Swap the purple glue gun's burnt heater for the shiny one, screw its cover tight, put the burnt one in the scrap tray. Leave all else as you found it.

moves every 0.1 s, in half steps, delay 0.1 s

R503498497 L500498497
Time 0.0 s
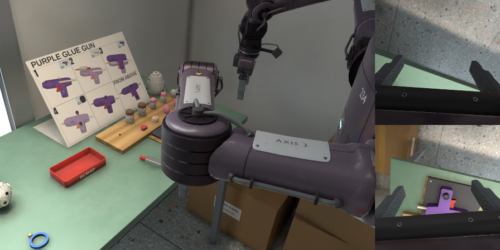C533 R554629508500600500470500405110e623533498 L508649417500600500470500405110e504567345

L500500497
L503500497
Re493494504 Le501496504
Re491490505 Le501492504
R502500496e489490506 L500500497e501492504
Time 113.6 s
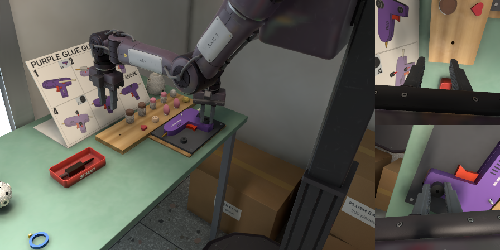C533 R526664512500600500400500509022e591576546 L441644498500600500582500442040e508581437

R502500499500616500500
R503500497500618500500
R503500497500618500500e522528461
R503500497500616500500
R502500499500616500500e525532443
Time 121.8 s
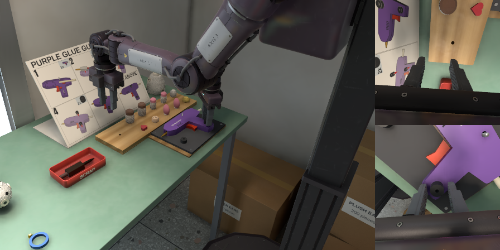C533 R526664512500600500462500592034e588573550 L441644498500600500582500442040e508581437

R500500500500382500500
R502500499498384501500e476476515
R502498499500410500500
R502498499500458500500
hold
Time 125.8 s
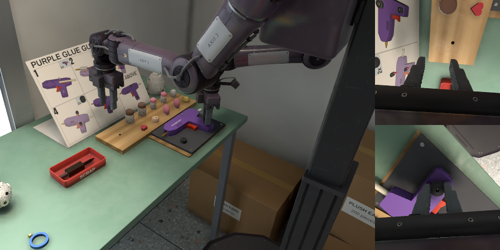C533 R526664512500600500509500400021e610591511 L441644498500600500582500442040e508581437

R500498497500616500500
R500498497500616500500
R500498497500616500500
R500498497500616500500
R500498497500616500500
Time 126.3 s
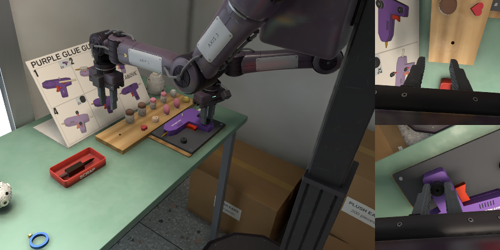C533 R526664512500600500414500449021e614591502 L441644498500600500582500442040e508581437

R500498497500616500500
R500498497500614500500
R500500497500616500500
R500500497500616500500
R500498497500616500500
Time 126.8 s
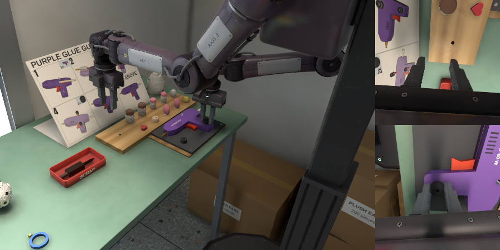C533 R526664512500600500417500556021e613591497 L441644498500600500582500442040e508581437

R500498497500616500500e480502485
R499500498500614500500
R499500498500616500500
R499498498500616500500
R499498498500616500500e462496466
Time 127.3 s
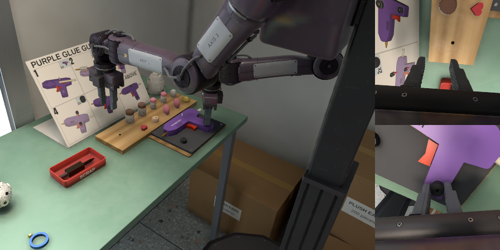C533 R526664512500600500514500599021e608592491 L441644498500600500582500442040e508581437

R499498498500588500500
R500498500500542500500
hold
hold
hold
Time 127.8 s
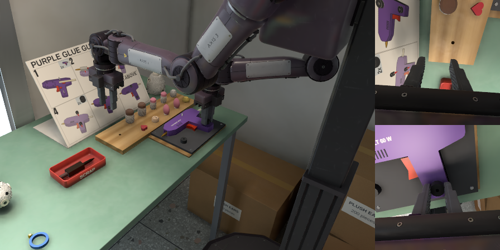C533 R526664511500600499571500571021e603591484 L441644498500600500582500442040e508581437

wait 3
R498500501
hold
R500498500
hold
R500498500501500502513
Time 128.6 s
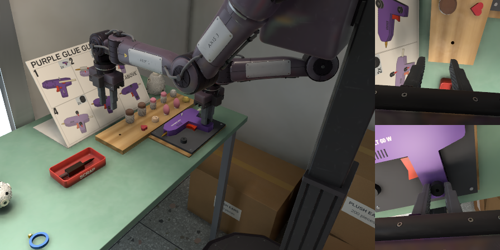C533 R526664512500600499570500572021e603591485 L441644498500600500582500442040e508581437

hold
hold
hold
hold
hold
R502500499500474500500
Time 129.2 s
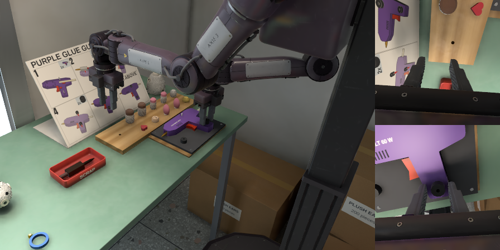C533 R526664512500600500570500572034e603591484 L441644498500600500582500442040e508581437

R502500499500426500500
R503498500500392500500
R504498499500382500500
R504500499500384500500
R502500499498384501500
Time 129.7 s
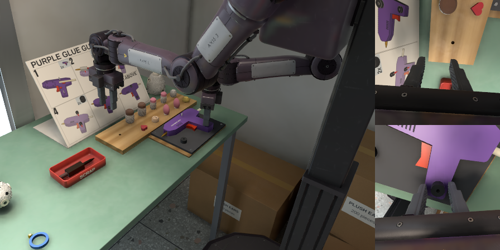C533 R526664512500600500506500600034e608592491 L441644498500600500582500442040e508581437

R502498499498384501500
R502498499500384500500
R502500499500384500500
R500498500498384501500
R502498499497384500500
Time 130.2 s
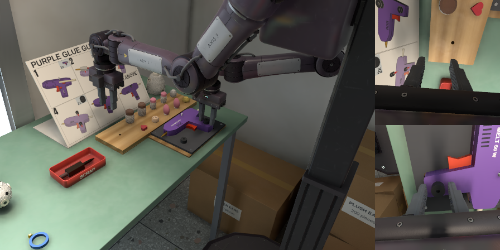C533 R526664512500600501412500548034e614592497 L441644498500600500582500442040e508581437

R502498499500384500500
R502500499500384500500e495502525
R502500499500384500500
R500498500500384500500
R502498499497384500500
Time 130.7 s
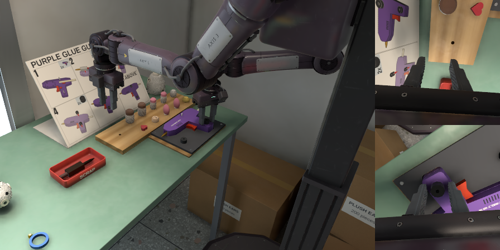C533 R526664512500600501418500442034e614592503 L441644498500600500582500442040e508581437

R502498499497384500500
R500500497500384500500
R502500499500384500500e472498544
R502500499499384498500
R500498500500384500500
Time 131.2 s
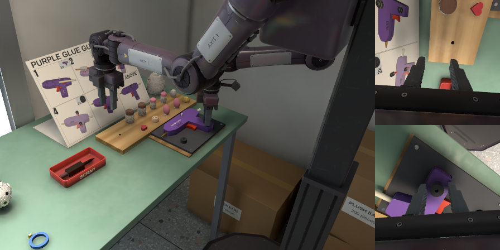C533 R526664512500600500517500401034e610591512 L441644498500600500582500442040e508581437

R502498499500384500500
R502500499500384500500
R502500499499384498500
R502498499499386498500
R502498499500384500500
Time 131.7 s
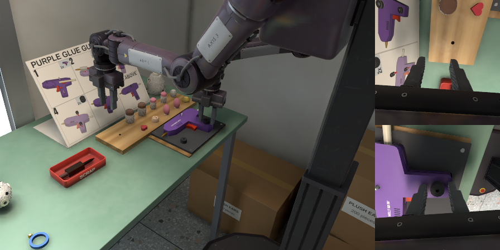C533 R526664512500600500596500473034e602587528 L441644498500600500582500442040e508581437

R503500500500384500500
R502498499500384500500e472476541
R502498499500384500500
R500498497499384498500
R502498499499384498500
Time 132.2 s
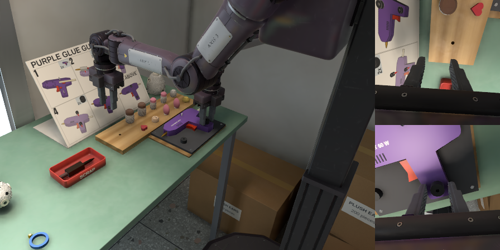C533 R526664512500600500567500575034e595580542 L441644498500600500582500442040e508581437

R502498499498384501500
R502498499498384501500
R502498499500382500500
R500498497500382500500e473476517
R500498497500384500500
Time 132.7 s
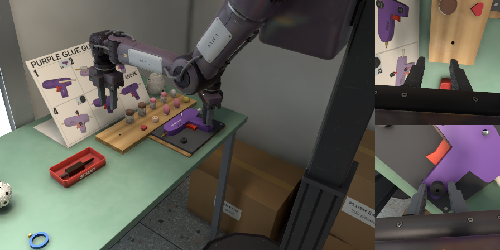C533 R526664512500600500461500592034e587572550 L441644498500600500582500442040e508581437

R500498497500384500500
R500498500500382500500
R500498500499410498500
R502500499499458498500
R503500497
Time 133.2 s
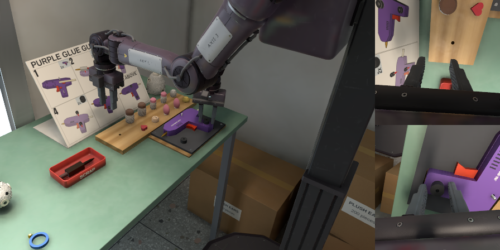C533 R526664512500600500402500519034e580565555 L441644498500600500582500442040e508581437

hold
hold
hold
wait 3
R502500496501500502478
hold
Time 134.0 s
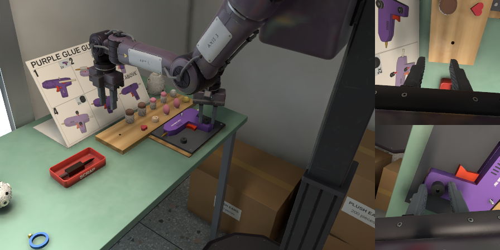C533 R526664512500600500400500509034e580565555 L441644498500600500582500442040e508581437

R502498499500500500500
hold
hold
hold
R502500499500526500500
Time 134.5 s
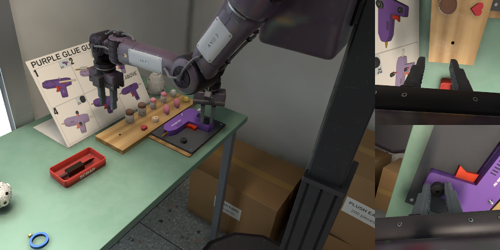C533 R526664512500600500400500509022e580565555 L441644498500600500582500442040e508581437

R502500499500574500500
R502500499500606500500
R502500499500616500500e528532477
R503500497500618500500
R503500497500618500500
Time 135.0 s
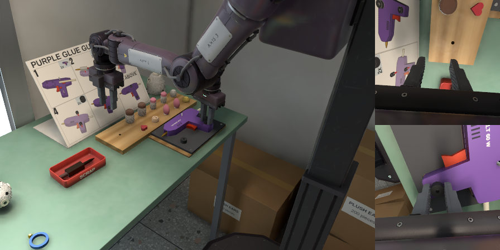C533 R526664512500600500439500579022e585570552 L441644498500600500582500442040e508581437

R502500499500616500500
R502500499500616500500
R500500497500618500500
R500500497500618500500e522530464
R502500499500618500500
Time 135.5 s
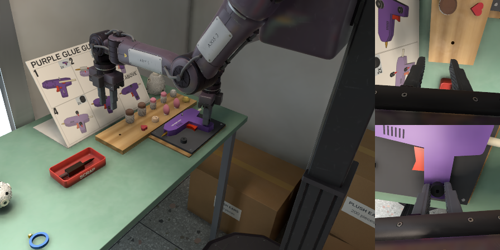C533 R526664512500600500545500589022e592577545 L441644498500600500582500442040e508581437

R503500497500618500500
R500500497500616500500
R500500497500616500500e519528448
R500500497500618500500
R500500497500618500500
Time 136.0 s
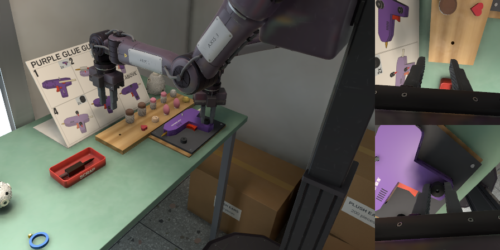C533 R526664512500600500600500498022e600585534 L441644498500600500582500442040e508581437

R500500497500616500500
R500500497500616500500
R500500497500618500500
R500500497500618500500
R500500497500616500500
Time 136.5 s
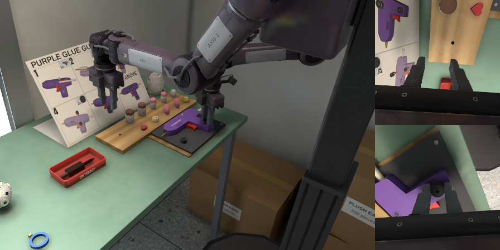C533 R526664512500600500541500409022e607591517 L441644498500600500582500442040e508581437

R500500497500616500500
R499500498500616500500
R499500498500616500500
R500500497500616500500
R500500497500616500500
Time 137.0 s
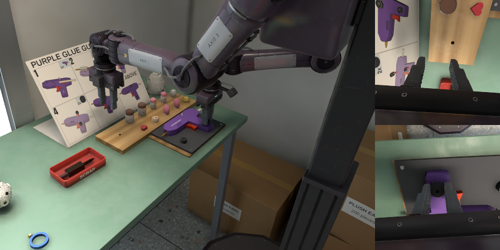C533 R526664512500600500436500423022e613592505 L441644498500600500582500442040e508581437

R500500497500616500500
R500500497500616500500
R502500499500616500500
R502500499502616499500
R502500499502616499500
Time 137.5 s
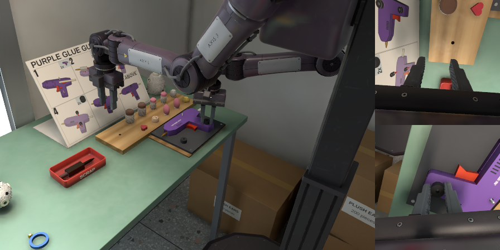C533 R526664512500600500403500525022e614591498 L441644498500600500582500442040e508581437

R500500497500616500500
R500500497500616500500e483502486
R500500497500616500500
R502500499500616500500
R502500499500616500500
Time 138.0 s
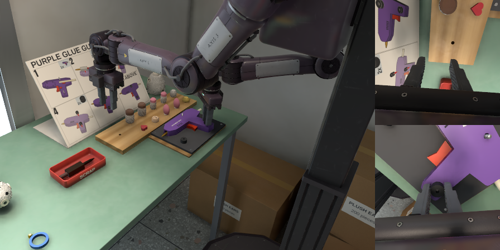C533 R526664512500600500480500598022e611592493 L441644498500600500582500442040e508581437

R500500497500616500500
R500500497500616500500e459496469
R502500499500590497500
R502500499499544498500
R502500499500512500500
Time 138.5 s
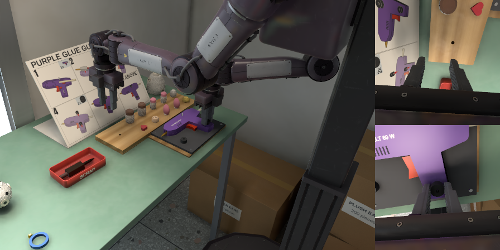C533 R526664512500600500568500573022e603591485 L441644498500600500582500442040e508581437

hold
hold
R502500499500500500519
hold
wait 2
R500498500
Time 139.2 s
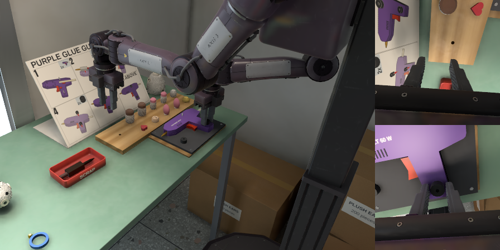C533 R526664511500600500570500572034e603591485 L441644498500600500582500442040e508581437

hold
R500488500501496502500
R499470498500486500500e499504527
R495466494500460500500e500506541
R490482488500424500500e509506539
